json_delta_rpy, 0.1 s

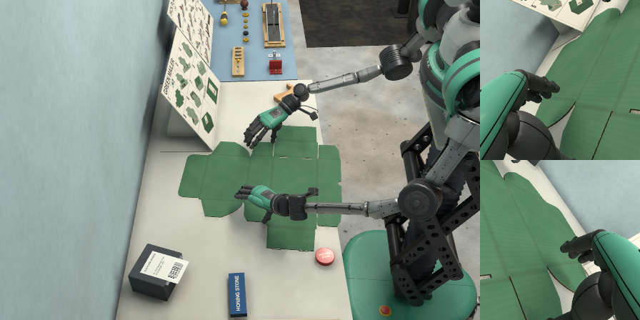R 563 -156 833, 36 17 -92, 65 66 38, 96, tips 14 -7 123, 21 106 124, 4 106 125, -13 107 122, -28 104 102. L 566 150 834, 37 -17 -91, -65 66 -38, 95, tips 13 4 124, 21 -106 124, 4 -106 125, -13 -107 122, -28 -104 102. Base. Camera 460 1238 2085, 10 -72 -69, -99 -10 -4

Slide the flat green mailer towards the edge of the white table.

{"left": {"grip": 1.00}, "base": {"forward": -14.7, "left": -9.9, "turn_left": 1.2}}
